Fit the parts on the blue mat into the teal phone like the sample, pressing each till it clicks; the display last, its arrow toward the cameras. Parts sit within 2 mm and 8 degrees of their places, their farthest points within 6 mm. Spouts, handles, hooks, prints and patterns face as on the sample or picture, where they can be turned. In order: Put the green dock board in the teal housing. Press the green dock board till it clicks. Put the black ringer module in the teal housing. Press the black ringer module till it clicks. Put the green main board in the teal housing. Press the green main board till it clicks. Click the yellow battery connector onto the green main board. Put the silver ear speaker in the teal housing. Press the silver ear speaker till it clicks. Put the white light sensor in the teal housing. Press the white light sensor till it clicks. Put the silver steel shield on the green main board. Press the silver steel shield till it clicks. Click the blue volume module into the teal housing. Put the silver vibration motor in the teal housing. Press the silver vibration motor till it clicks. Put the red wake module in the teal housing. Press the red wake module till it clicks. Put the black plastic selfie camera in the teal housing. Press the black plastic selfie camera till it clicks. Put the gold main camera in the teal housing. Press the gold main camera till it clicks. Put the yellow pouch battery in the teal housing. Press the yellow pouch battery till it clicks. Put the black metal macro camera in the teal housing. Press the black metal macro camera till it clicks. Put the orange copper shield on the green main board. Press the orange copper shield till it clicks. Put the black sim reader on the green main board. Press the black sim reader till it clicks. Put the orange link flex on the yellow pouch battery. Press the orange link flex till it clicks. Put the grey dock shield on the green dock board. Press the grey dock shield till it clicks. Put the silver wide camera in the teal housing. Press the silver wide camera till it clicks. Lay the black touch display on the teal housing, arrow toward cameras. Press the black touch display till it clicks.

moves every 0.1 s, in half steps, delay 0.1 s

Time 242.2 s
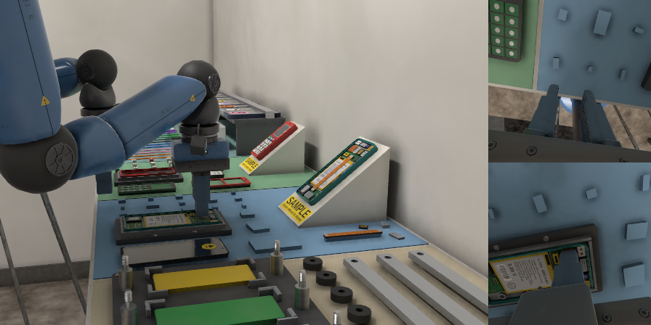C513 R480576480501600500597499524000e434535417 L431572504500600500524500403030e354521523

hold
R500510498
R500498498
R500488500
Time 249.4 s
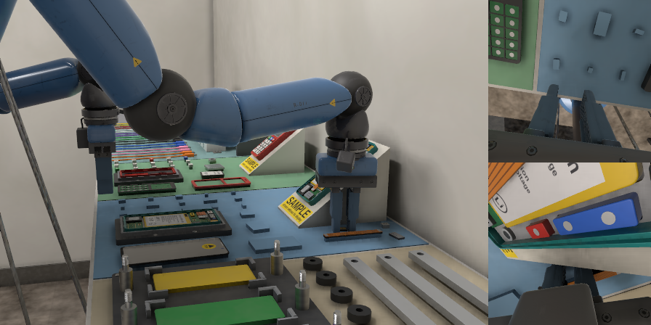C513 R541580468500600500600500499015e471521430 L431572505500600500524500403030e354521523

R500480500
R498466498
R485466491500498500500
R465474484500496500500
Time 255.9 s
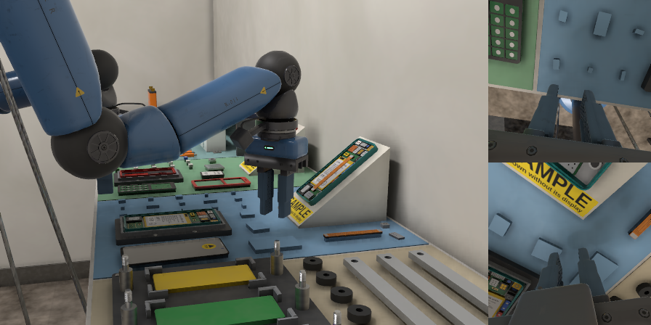C513 R514572467499600500584501446024e449532423 L431572505500600500524500403030e354521523

R549498489498536498500
R549500489498536500500
R549500489500536500500
R549498489500536500500
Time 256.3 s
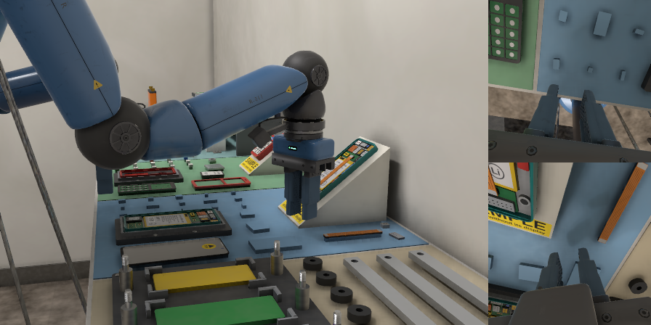C513 R524572465499600499566500425024e456529425 L431572505500600500524500403030e354521523

R551498489500536498500
R551500489500536498500
R549500491500536500500
R545502491500534500500
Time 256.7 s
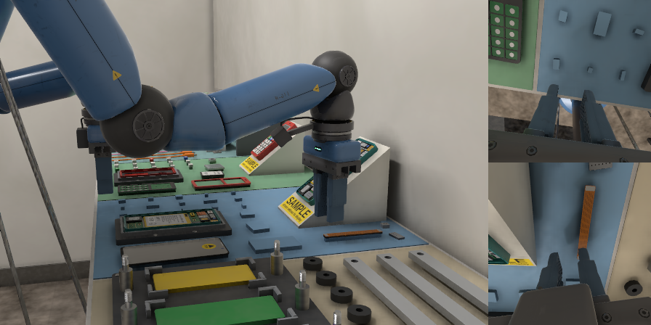C513 R535572462500600500543500410024e464526426 L431572505500600500524500403030e354521523

R539504491500530500500
R531506492500522498500
R520506495500514498500
R510502499500508500500
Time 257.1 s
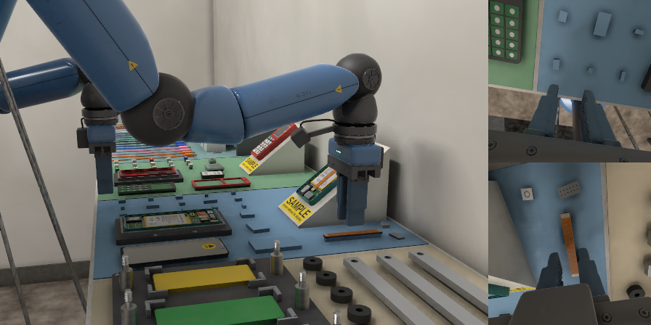C513 R543573460500600500524500403024e471522427 L431572505500600500524500403030e354521523

hold
hold
hold
R498510500
R498520498
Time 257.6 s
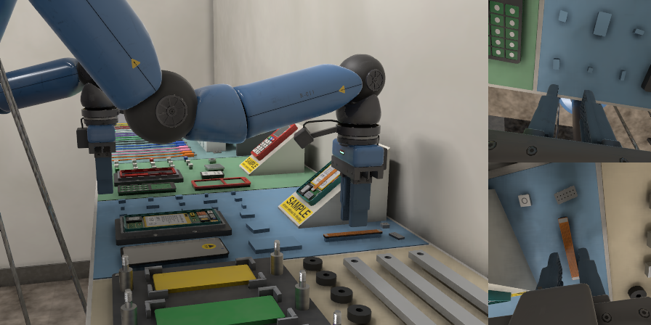C513 R544573460499600500521500402024e472521427 L431572505500600500524500403030e354521523

R500522498
R500516500
R500508500
R500506500
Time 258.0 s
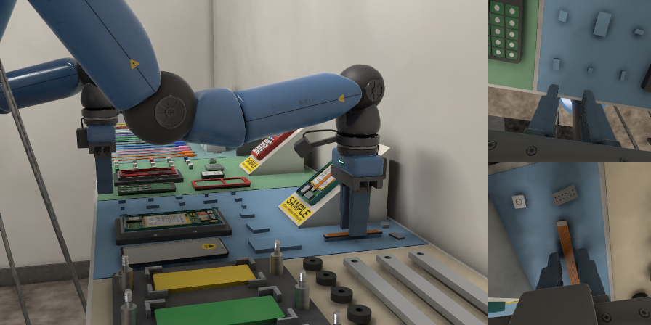C513 R544578460499600500521500402024e472522427 L431572505500600500524500403030e354521523

hold
hold
R500498500500500500484
hold
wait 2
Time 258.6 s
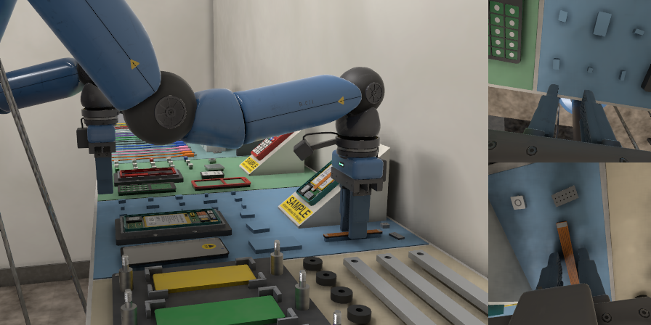C513 R544578460499600500521500402024e472522427 L431572505500600500524500403030e354521523

hold
hold
hold
R500490500
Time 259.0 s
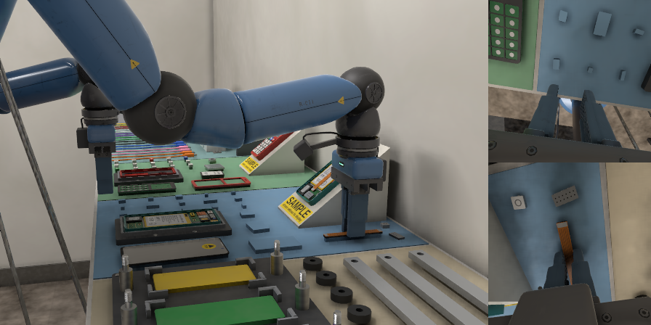C513 R544578460499600500521500402011e472522427 L431572505500600500524500403030e354521523

R496478500
R482474503
R464476506500498500500
R441482508
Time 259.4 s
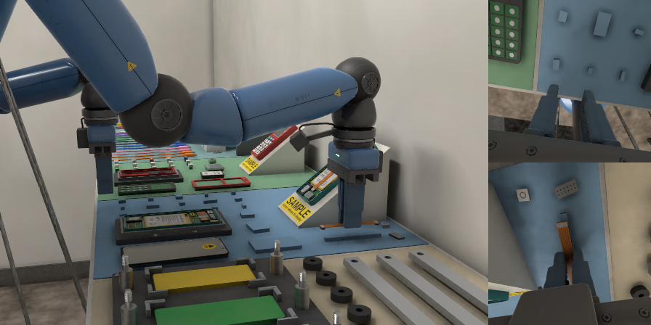C513 R541574460500600500522500402011e470522427 L431572505500600500524500403030e354521523

R423490511
R411496512
R405498512
R403500512
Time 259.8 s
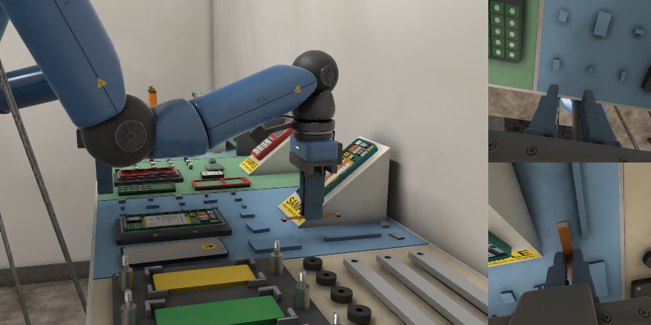C513 R524572463500600500522500403011e458529425 L431572505500600500524500403030e354521523

R405502514
R405502514500498500500
R405500512
R405500512
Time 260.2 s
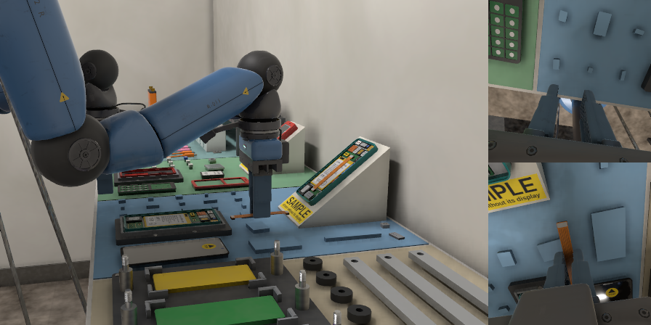C513 R503572466501600499523499403011e444534420 L431572505500600500524500403030e354521523

R405500514
R405500514502498502500
R407500514
R413502512
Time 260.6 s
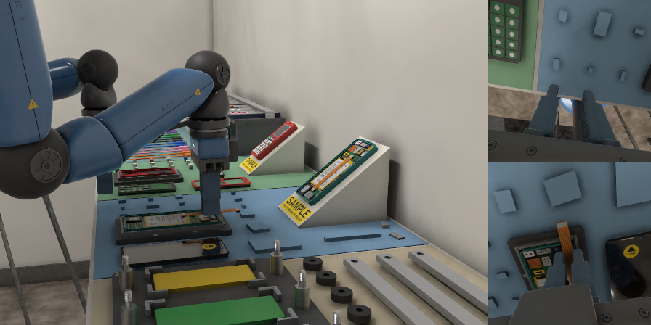C513 R482572469500600500524500403011e432536413 L431572505500600500524500403030e354521523

R421502511
R441504508
R462506505
R480504503
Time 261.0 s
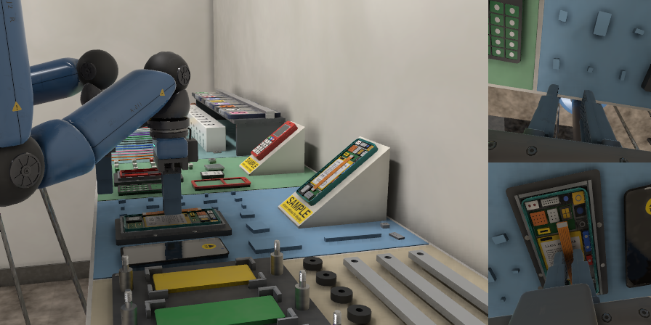C513 R467573472500600500524500403011e427536407 L431572505500600500524500403030e354521523

R494502502
hold
hold
R502504500
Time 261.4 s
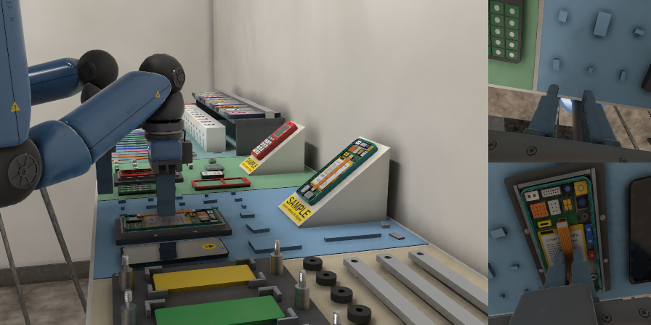C513 R465573472500600500524500403011e426536406 L431572505500600500524500403030e354521523

R502510500500502500500
R500512500
R500510500
R500508500
